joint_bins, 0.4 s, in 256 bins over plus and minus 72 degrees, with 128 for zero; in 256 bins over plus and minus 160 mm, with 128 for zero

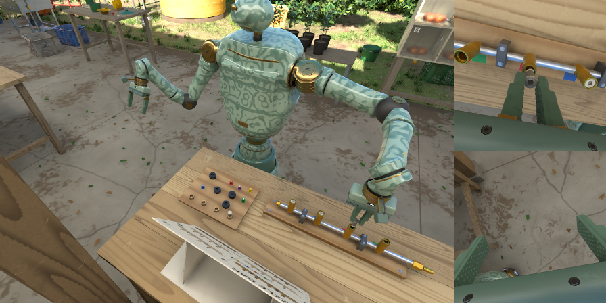R joints 23 19 44 118 132 165 77, 409 -501 143, 48 0 -88, 0 -100 0, 110. L joints 63 86 -59 82 121 -104 35, 404 601 147, 0 -1 -100, 11 -99 1, 15. Torso joints 312. Base. Camera 967 521 791, -59 -45 -67, -60 80 0

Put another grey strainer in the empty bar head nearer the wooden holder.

128 128 128 128 128 128 128 255 124 129 126 129 125 136 125 28 128 128 128 128
